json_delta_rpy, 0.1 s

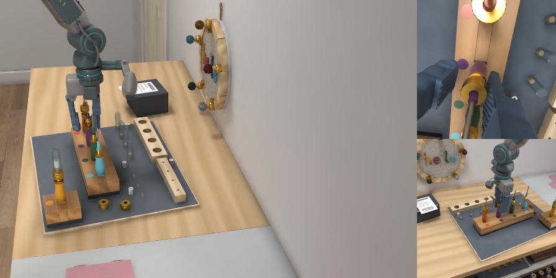R 469 281 115, 0 0 -100, 99 11 0, 34. Base. Camera 624 -1000 822, 11 86 -51, 99 -10 4

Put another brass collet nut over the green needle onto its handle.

{"arm": {"position": {"x": 0.9, "y": -0.3, "z": 2.6}}}
